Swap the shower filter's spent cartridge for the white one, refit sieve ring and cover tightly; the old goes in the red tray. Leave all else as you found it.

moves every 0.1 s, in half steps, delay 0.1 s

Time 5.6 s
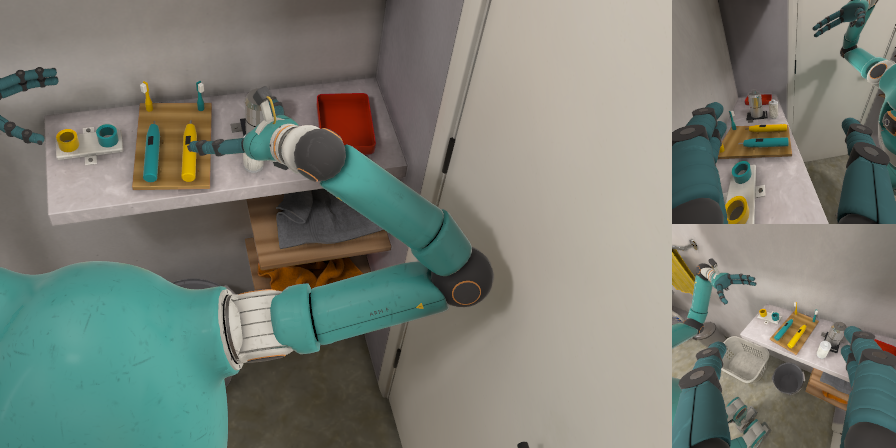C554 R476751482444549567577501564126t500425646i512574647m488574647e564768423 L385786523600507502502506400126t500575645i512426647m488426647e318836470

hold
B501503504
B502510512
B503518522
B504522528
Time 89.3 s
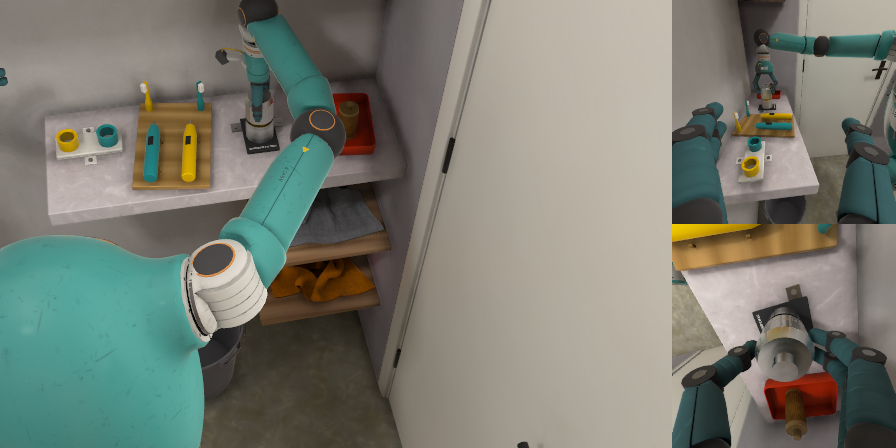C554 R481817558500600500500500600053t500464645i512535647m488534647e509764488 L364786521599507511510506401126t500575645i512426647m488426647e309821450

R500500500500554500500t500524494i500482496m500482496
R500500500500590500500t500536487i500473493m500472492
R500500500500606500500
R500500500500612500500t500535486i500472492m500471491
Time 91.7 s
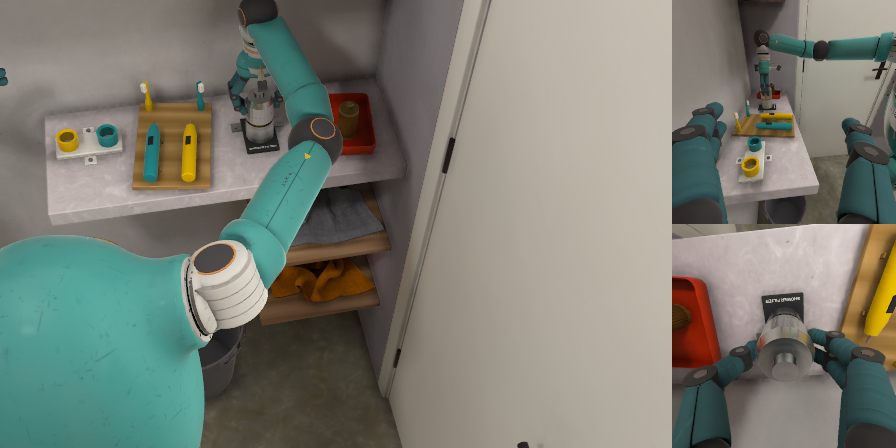C554 R481817558500600500400500491050t500466645i512533646m488533646e508768489 L364786521599507511510505401126t500575645i512426647m488426647e309821450

R496500501500610502500t500509498i500493499m500492499
R496500501500604500500t500499500i500501500m500501500
R496500501500566500500t500498500i500502500m500502500
R498500500500524500500t500498500i500504500m500504500
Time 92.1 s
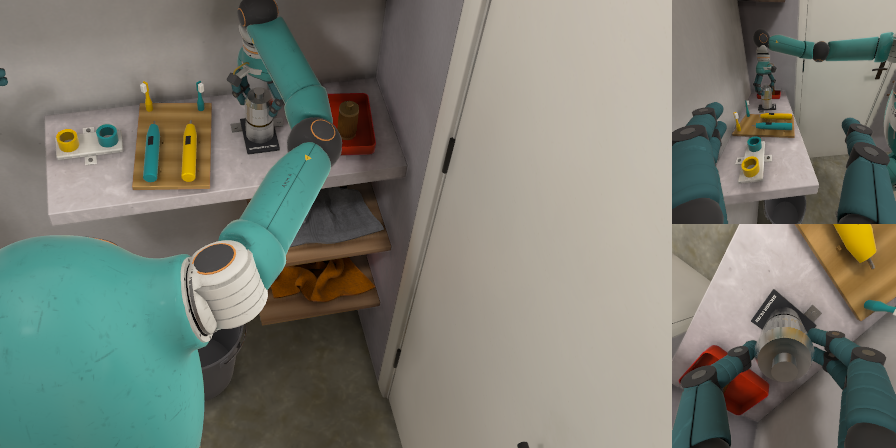C554 R481817557500600500422500563053t500464645i512534646m488534647e508769489 L364786521599507511510506401126t500575645i512426647m488426647e309821450

Rt500497500i500505500m500504500
Ri500504500m500504500
R500500500500492500500
R500500500500454500500
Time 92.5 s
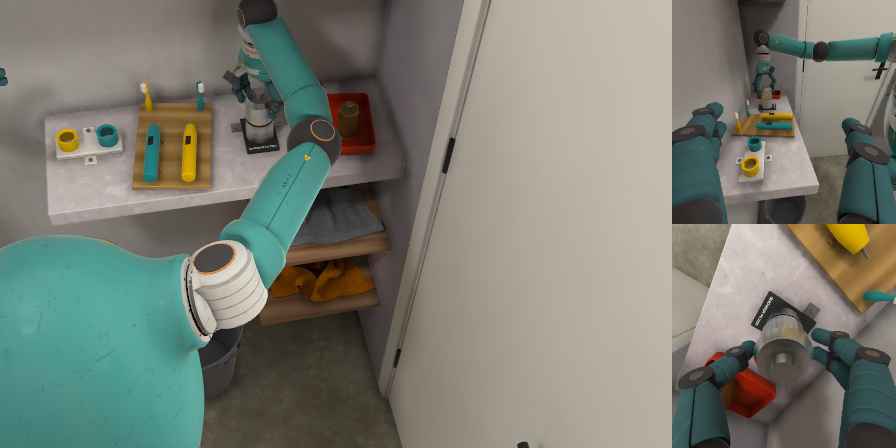C554 R480817557500600500424500565060t500461645i512538646m488538647e507770489 L364786521599507511510506401126t500575645i512426647m488426647e309821450

R500498500500412500500
R502498500500392500500
R502500500500390500500
R500502500500390500500
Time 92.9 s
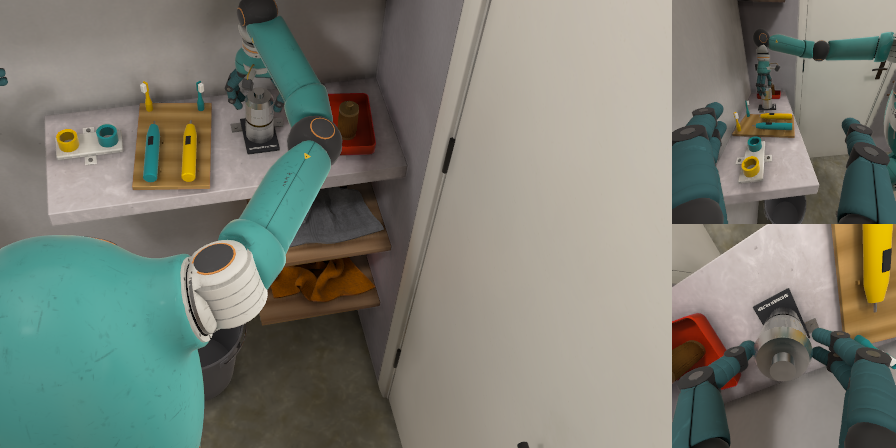C554 R481817557500600500400500507061t500460645i512539646m488539647e508769489 L364786521599507511510506401126t500575645i512426647m488426647e309821450

R498500500500390500500
R500500500502388500500
R500500500502388500500
R500500500500390500500
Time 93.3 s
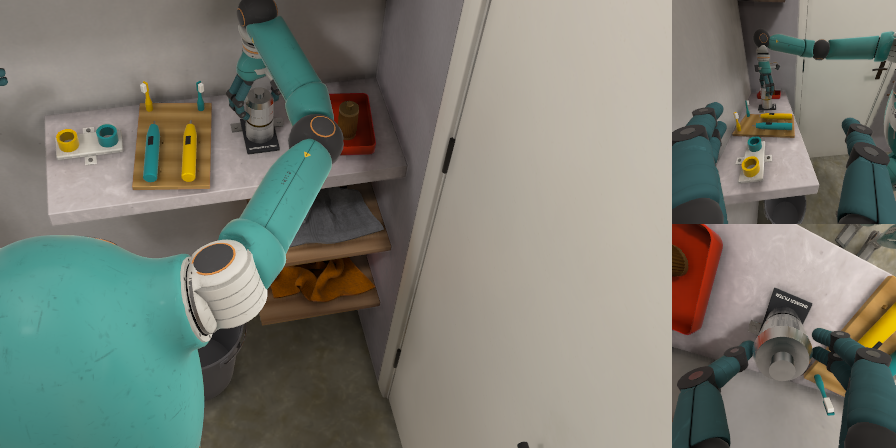C554 R481817557500600500427500431061t500460645i512539646m488539647e508767489 L364786521599507511510506401126t500575645i512426647m488426647e309821450

R500498502500390500500
R500500500500388500500
R500500500500388500500
R500500500500388500500
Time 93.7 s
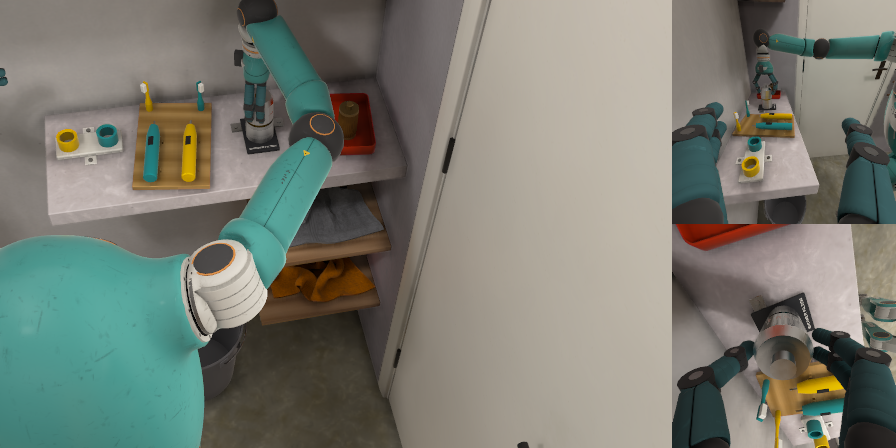C554 R480817558500600500501500400061t500460645i512539646m488539647e508766489 L364786521599507511510506401126t500575645i512426647m488426647e309821450

R500500500502390500500
R500500500502390500500
R500500500500388500500
R500500500500388500500
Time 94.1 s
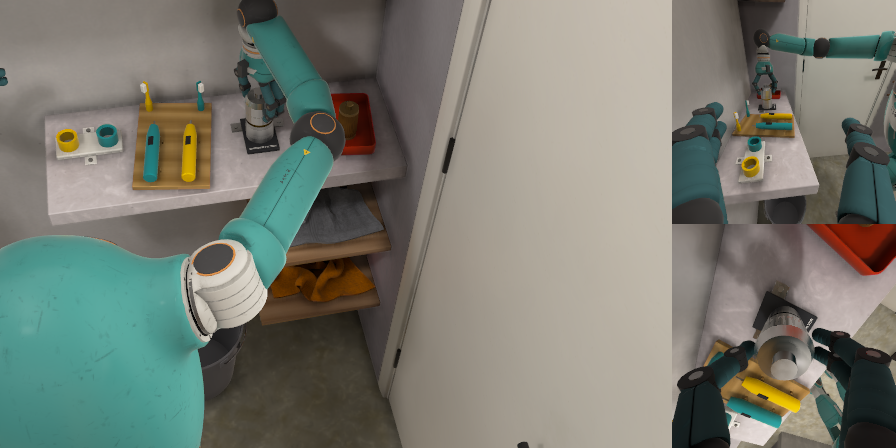C554 R481817558500600500575500433061t500460645i512539646m488539647e509766488 L364786521599507511510506401126t500575645i512426647m488426647e309821450

R500500500500388500500
R500500500500388500500
R500500500500390500500
R500500500502390500500
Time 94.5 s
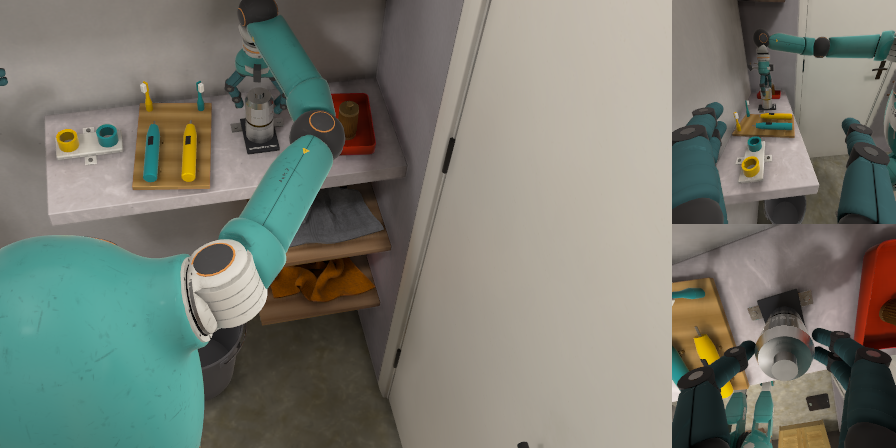C554 R481817558500600500599500510061t500460645i512539646m488539647e509765489 L364786521599507511510506401126t500575645i512426647m488426647e309821450

R500500500502388500500
R500500500500388500500
R500500500500390500500
R500500500500390500500
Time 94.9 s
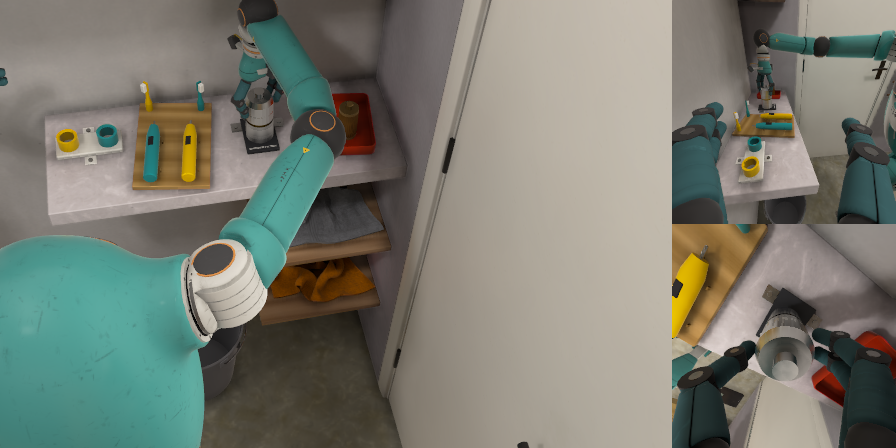C554 R481817558500600500559500580061t500460645i512539646m488539647e509764488 L364786521599507511510506401126t500575645i512426647m488426647e309821450

R500500500500396500500t500504500i500496500m500496500
R500500500500428500500t500507500i500493500m500493500
R500500500500468500500t500509499m500493499
R500500500500494500500t500500501i500498500m500497500
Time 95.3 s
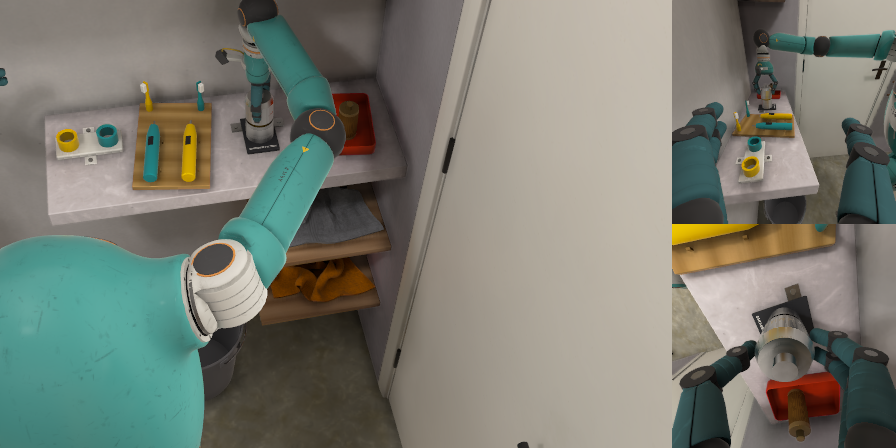C554 R481817558500600500501500600055t500464645i512535646m488535647e509764488 L364786521599507511510506401126t500575645i512426647m488426647e309821450

R500500500500514500500t500508499i500495499m500494499
R500500500500554500500t500521495i500484497m500484497
R500500500500592500500t500534488i500475493m500474493
R500500500500608500500t500535487i500474493m500473493
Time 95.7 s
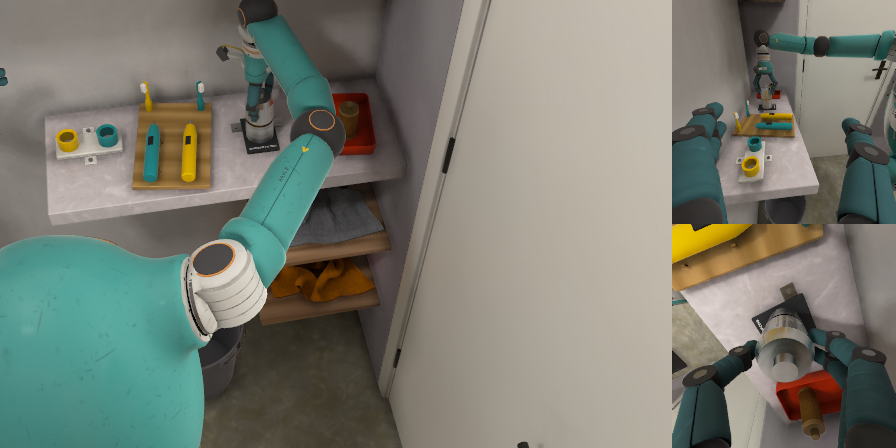C554 R480817558500600500527500596051t500466645i512533646m488534646e509764488 L364786521599507511510506401126t500575645i512426647m488426647e309821450

R500500500500610500500t500535487i500473492m500471492
R502500500500610500500
R502500500500612500500e498510500
R502500498498612500500
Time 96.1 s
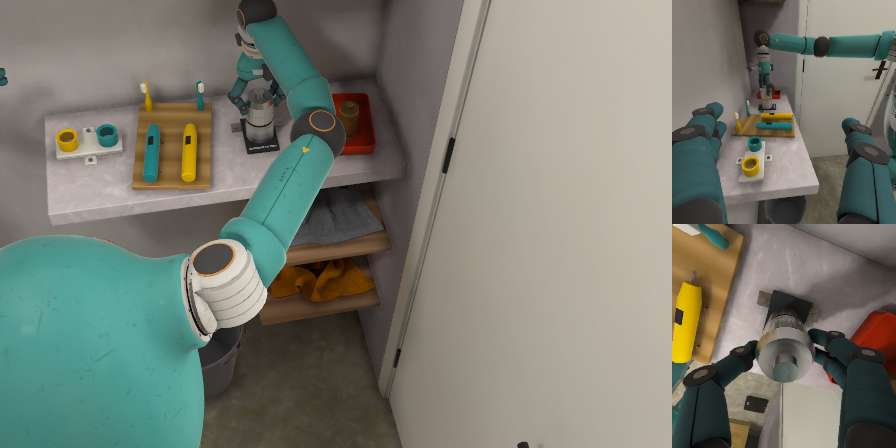C554 R480817558500600501589500546050t500466645i512533646m488534646e509764488 L364786521599507511510506401126t500575645i512426647m488426647e309821450

R502500498498612502500
R500500498500612500500
R499500496500612500500
R499500496498612502500
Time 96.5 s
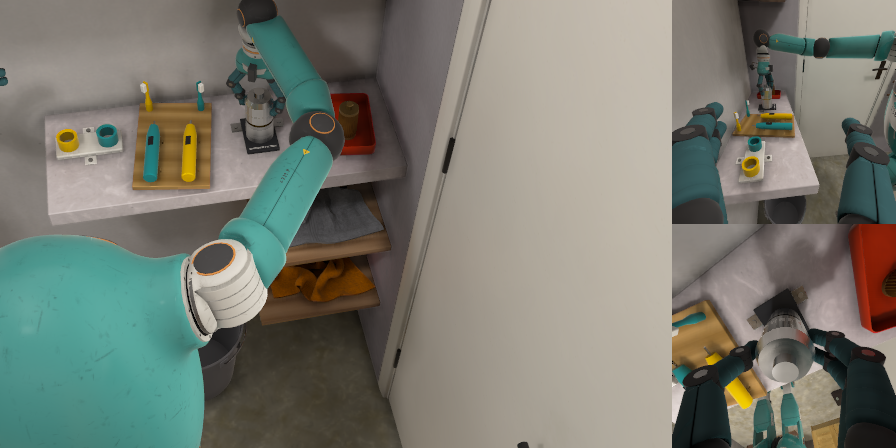C554 R481817558501600501594500465050t500466645i512533646m488534646e508766489 L364786521599507511510505401126t500575645i512426647m488426647e310821450

R499500496498610502500
R497500496498610500500
R497500496500612500500
R497500496500612500500
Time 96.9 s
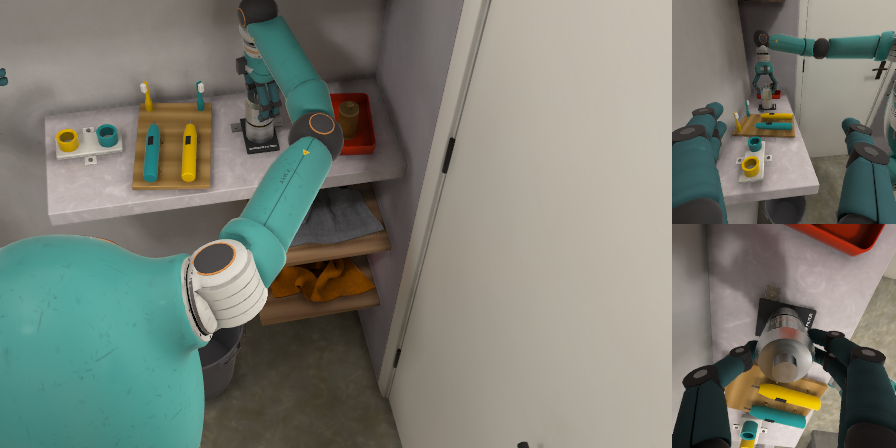C554 R481817558501600500538500407050t500466645i512533646m488534646e508766489 L364786521599507511510505401126t500575645i512426647m488426647e310821450

R497500496500610502500
R495500497500610502500
R495500497500612502500
R496500499500612500500
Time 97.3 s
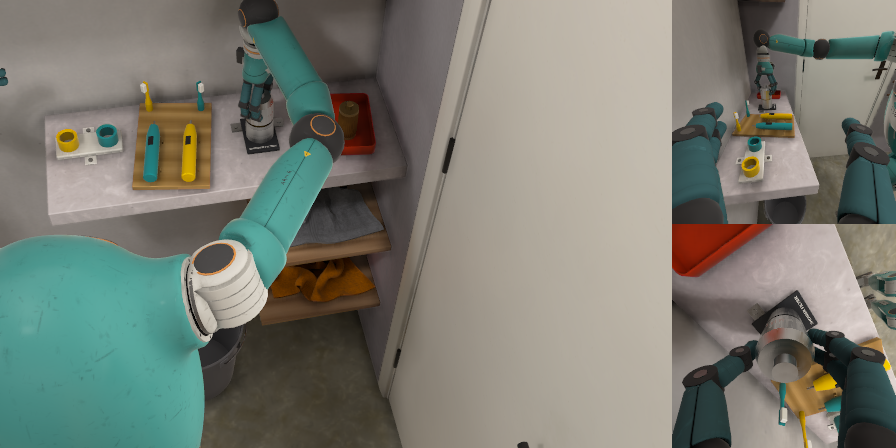C554 R481817558500600500457500410050t500466645i512533646m488534646e508767489 L364786521599507511510506401126t500575645i512426647m488426647e310821450

R496498499498610500500
R496498499500610500500
R496500501500610500500e498512500
R496500501500612502500
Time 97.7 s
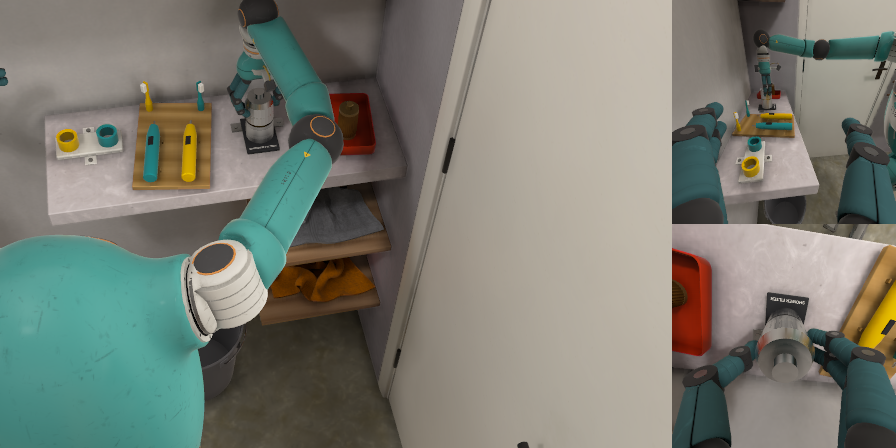C554 R481817557501600500404500470050t500466645i512533646m488534646e508767489 L364786521599507511510506401126t500575645i512426647m488426647e310821450

R496498501500612500500t500527492i500479496m500478495
R496498503500610500500t500509498i500493499m500492499
R496500503500604500500t500499500i500501500m500501500
R498500502500566500500t500498500i500502500m500502500
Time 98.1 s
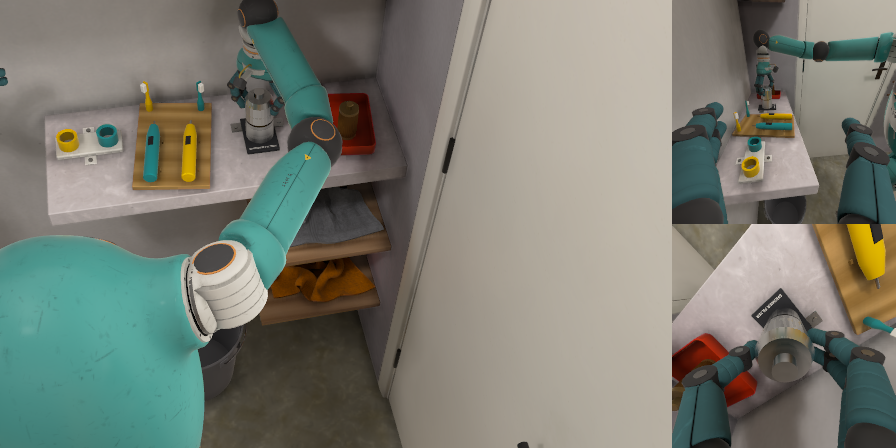C554 R481818557500600500413500550051t500465645i512533646m488534647e508769489 L364786521599507511510506401126t500575645i512426647m488426647e309821450

Rt500498500i500504500m500504500
Rt500497500i500505500m500505500
Ri500504500m500503500
R500500500500492500500m500502500
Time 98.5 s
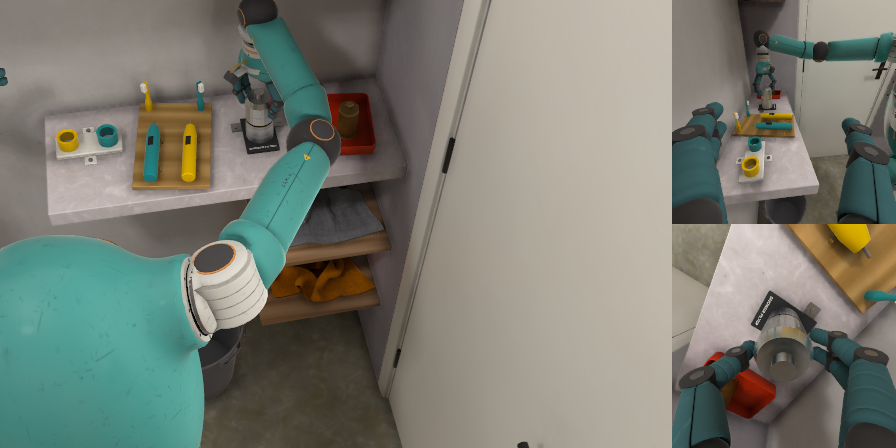C554 R481817558500600499425500566059t500461645i512537646m488538647e507770489 L364786521599507511510506401126t500575645i512426647m488426647e309821450

R500500500500454500500
R500500500500414500500
R500500500500394500500i500501500
R500500498500390500500
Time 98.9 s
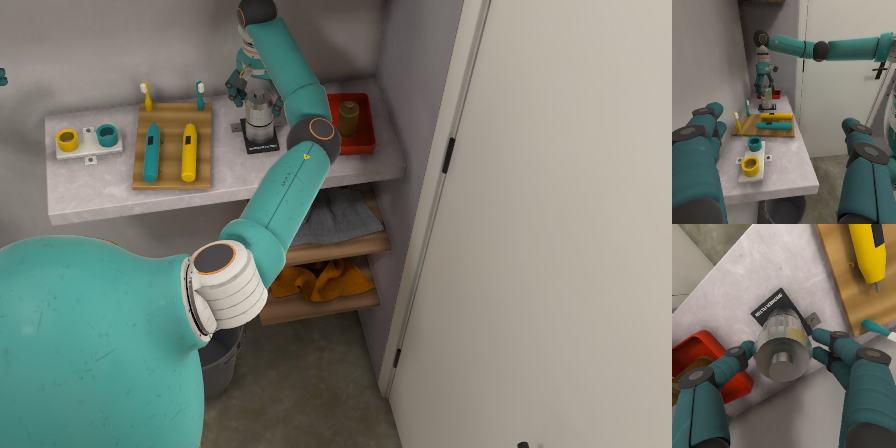C554 R480817558500600499404500528061t500460645i512538646m488539646e507769489 L364786521599507511510506401126t500575645i512426647m488426647e309821450

R500500500502388500500
R500500500502388500500
R500500500500388500500
R500500500500388500500
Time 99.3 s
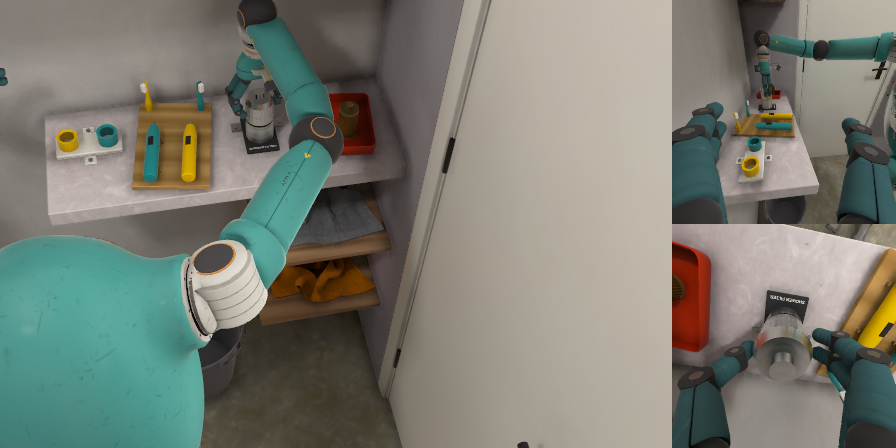C554 R481818558500600500415500448061t500460645i512539646m488539646e508768489 L364786521599507511510506401126t500575645i512426647m488426647e309821450

R500498500500390500500
R500498500500390500500
R500500500500390500500
R500502500500388500500
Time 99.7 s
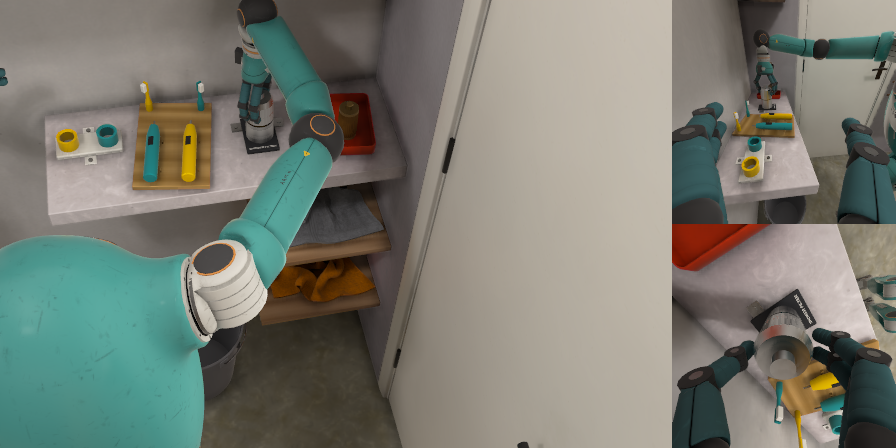C554 R480817558500600500480500402061t500460645i512539646m488539646e508767489 L364786521599507511510506401126t500575645i512426647m488426647e309821450

R500500500500388500500
R500500500502388500500
R500500500502388500500
R500500500500388500500
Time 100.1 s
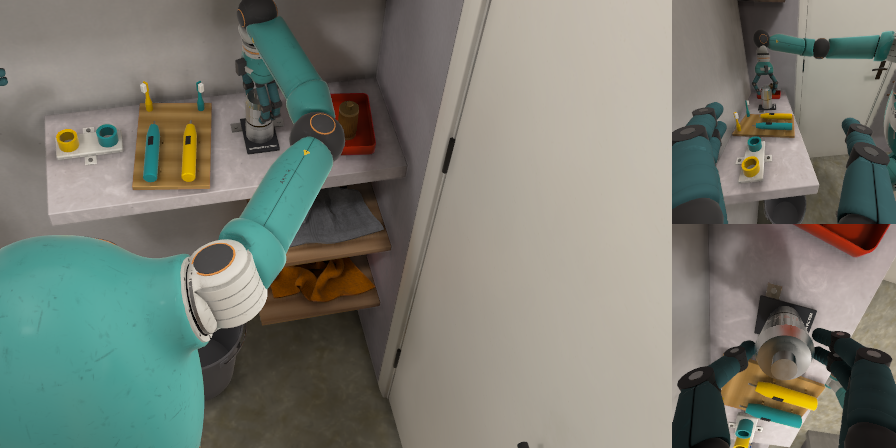C554 R480817558500600500560500420061t500460645i512539646m488539646e509766489 L364786521599507511510506401126t500575645i512426647m488426647e309821450

R500500500500390500500
R500500500500390500500
R500500500500388500500
R500500500500388500500
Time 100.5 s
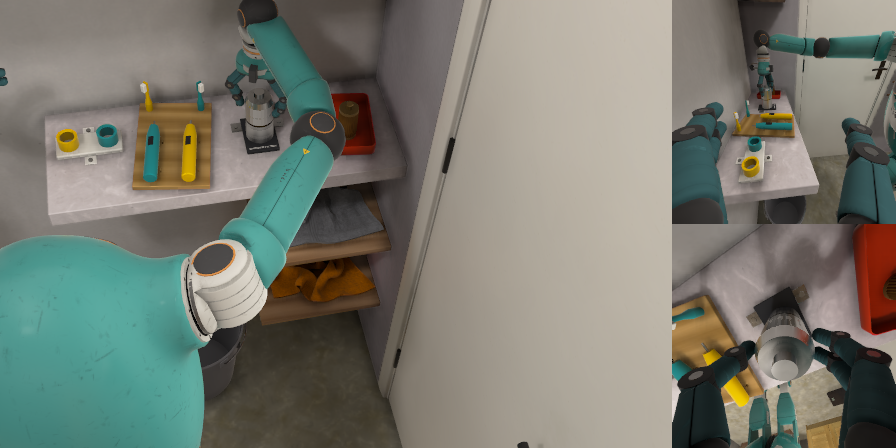C554 R481817558500600500599500490061t500460645i512539646m488539646e509765489 L364786521599507511510506401126t500575645i512426647m488426647e309821450

R500500500502390500500
R500500500502390500500
R500500500500388500500
R500500500500396500500t500504500i500496500m500496500
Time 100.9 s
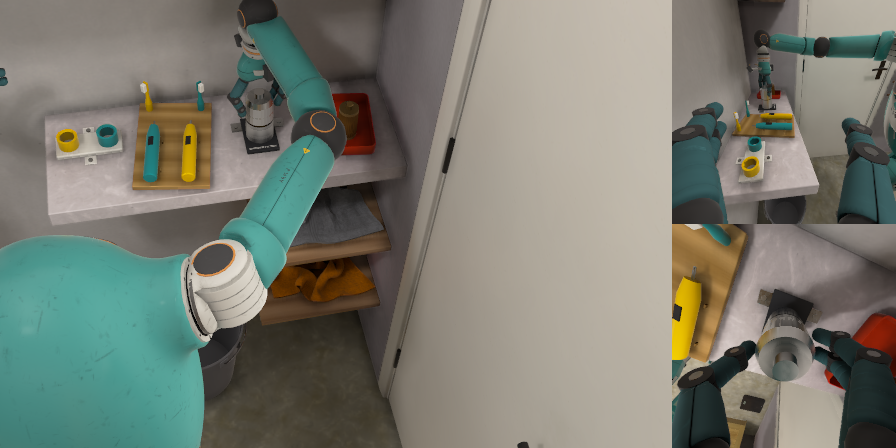C554 R481817558500600500575500566061t500460645i512539646m488539646e509765488 L364786521599507511510506401126t500575645i512426647m488426647e309821450

R500500500500430500500t500507500i500493500m500493500
R500500500500466500500t500509499m500493499
R500500500500494500500t500502500i500498500m500497500
R500500500500514500500t500506499i500496499m500495499
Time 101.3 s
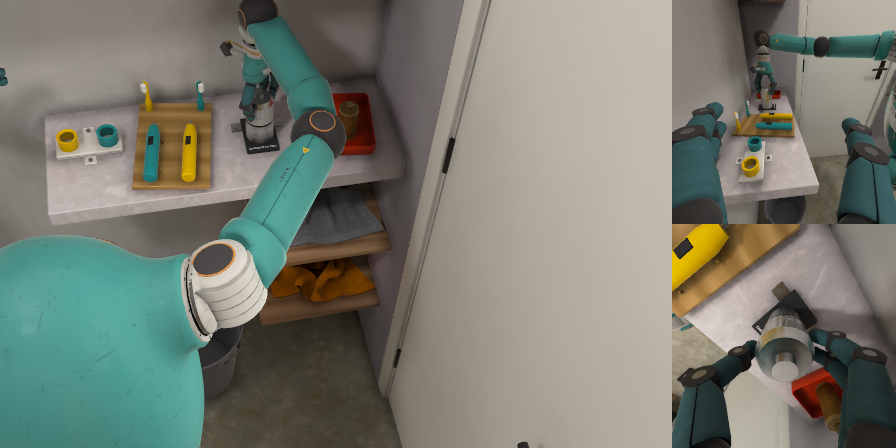C554 R481817558500600500540500592053t500465645i512534646m488535646e509764488 L364786521599507511510506401126t500575645i512426647m488426647e309821450

R500500500500550500500t500520495i500485497m500485497
R500500500500586500500t500532489i500476494m500475494
R500500500500602500500t500534487i500474493m500473492
R500500500500602500500t500535487i500473493m500472492
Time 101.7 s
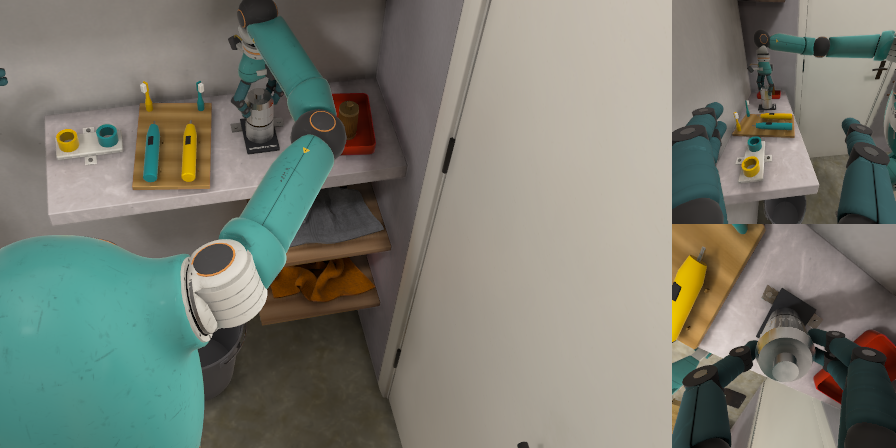C554 R480818558500600500576500565050t500467645i512533646m488534646e509764488 L364786521599507511510506401126t500575645i512426647m488426647e309821450

R500500500498604500500t500534487m500472492
R500500500498604500500
R500500498500604500500e500510500
R500500498500604500500
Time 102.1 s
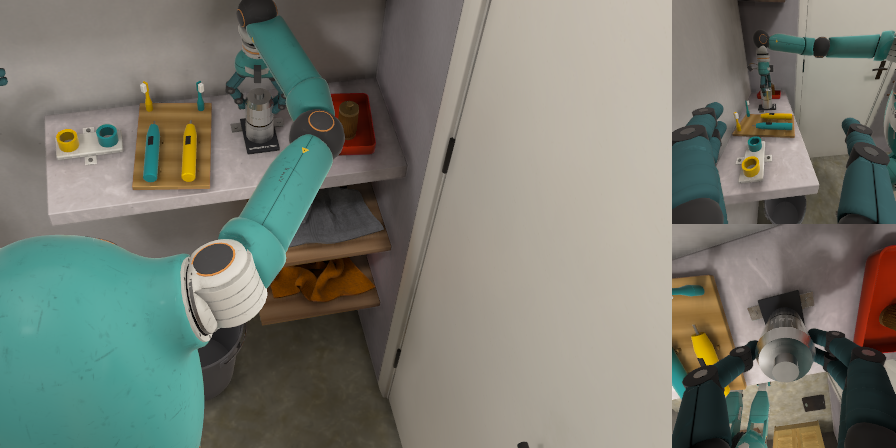C554 R480818558500600500600500494049t500467645i512533646m488534646e508765489 L364786521599507511510506401126t500575645i512426647m488426647e309821450

R500500498500604502500
R500498498500604502500
R499498496500602500500
R499500496498602500500
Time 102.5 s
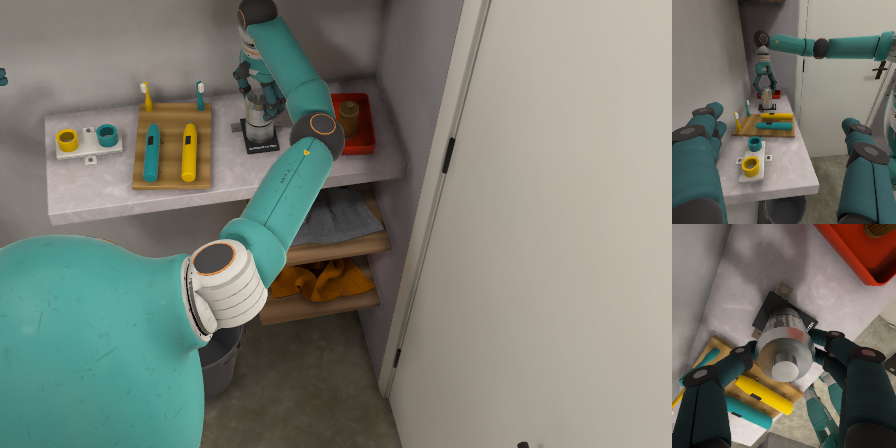C554 R481818558500600500567500426049t500467645i512533646m488533646e509766489 L364786521599507511510505401126t500575645i512426647m488426647e309821450

R497500496500604502500
R497500496500604502500
R497500496500604500500
R497500496500604500500
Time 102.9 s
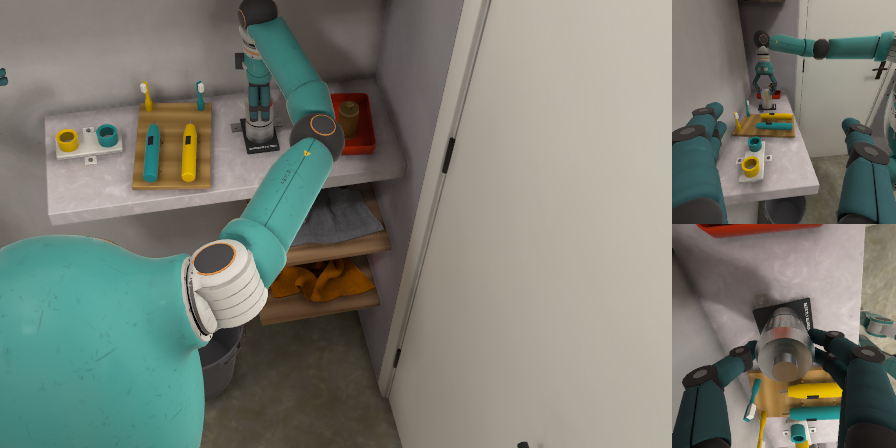C554 R481818558500600500496500400049t500466645i512533646m488533646e508767489 L364786521599507511510506401126t500575645i512426647m488426647e309821450

R498498498500604502500
R496498499500604502500
R496498499500604500500
R496498499500600500500
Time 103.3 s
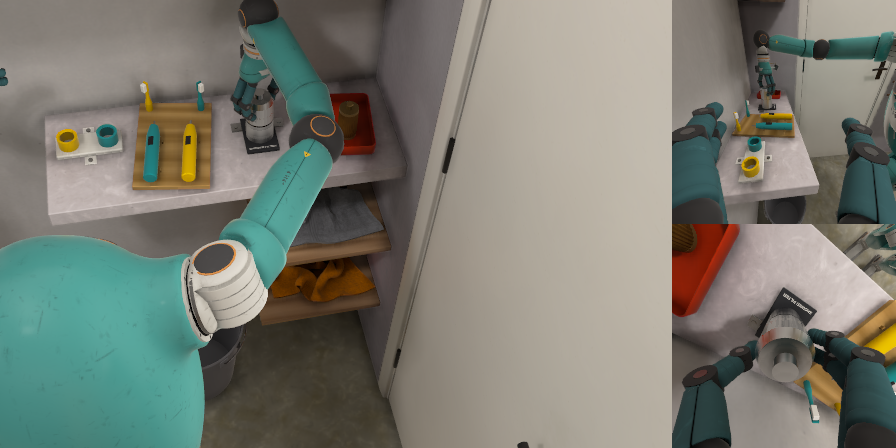C554 R481818558500600500427500431049t500467645i512533646m488533646e508767489 L364786521599507511510506401126t500575645i512426647m488426647e309821450

R496498499500590500500
R496498499500578500500
R496498501500560502500
R496498501502546502500e498510500
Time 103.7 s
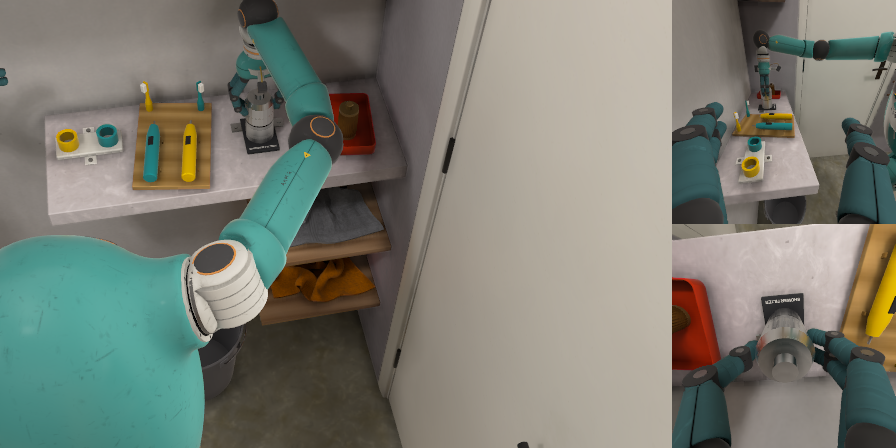C554 R481818557500600499401500486050t500466645i512532646m488533646e508768489 L364786521599507511510506401126t500575645i512426647m488426647e309821450

R495498505502530500500
hold
Ri500478493m500471492
hold
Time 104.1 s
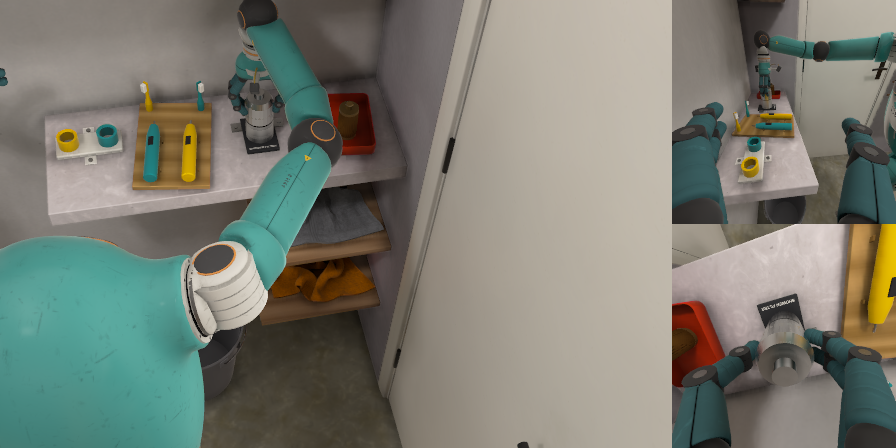C554 R481818556500600499400500500048t500466645i512529646m488534646e508769489 L364786521599507511510506401126t500575645i512426647m488426647e310821450

Rt500527492i500483496m500478495
R498498511502504502500t500509498i500494499m500492499
R498498511502500502500t500499500i500501500m500501500
Rt500498500i500502500m500502500
Rt500497500i500503500m500503500
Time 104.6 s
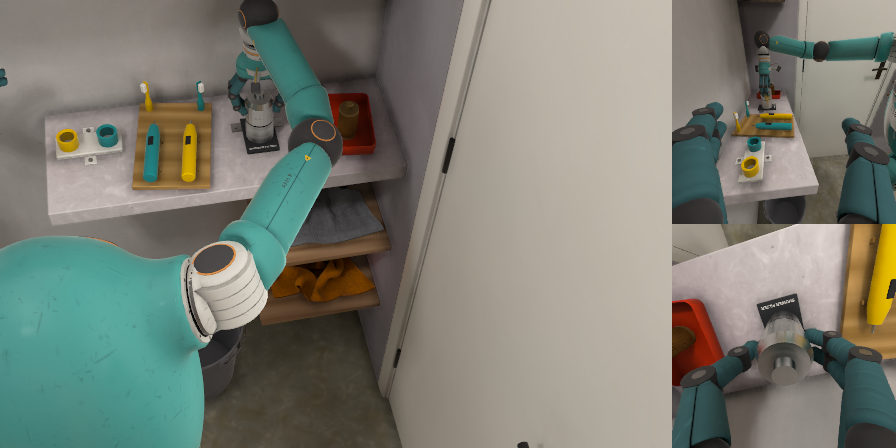C554 R481818557500600499400500498052t500464645i512531646m488535647e508769489 L364786521599507511510506401126t500575645i512426647m488426647e310821450

Rt500497500i500503500m500504500
R498496502t500490500i500514500m500510500
R500472500t500489500i500515500
R500444498502500500500t500492500i500511500
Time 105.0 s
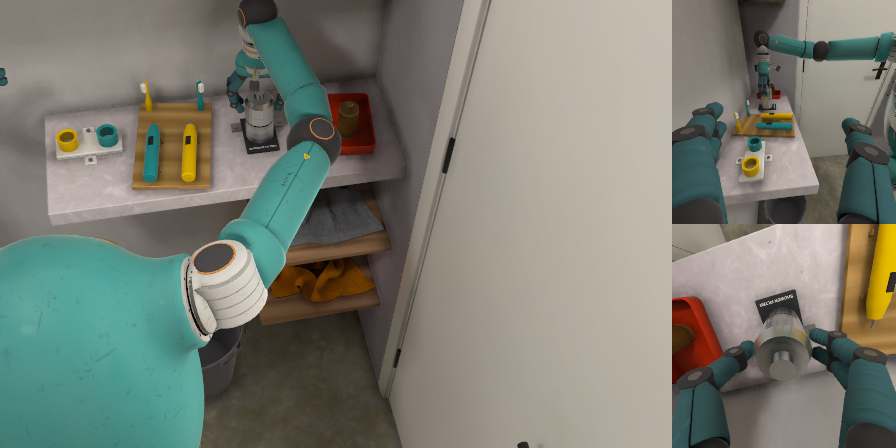C554 R480817558500600499400500499065t500457645i512539647m488541647e507769489 L364786521599507511510506401126t500575645i512426647m488426647e309821450

R501418492506500499500t500498500i500504500
R501408482510500498500e526454487
R500432465518500499500i500499500e558464470
R499470449524500498500e581488453
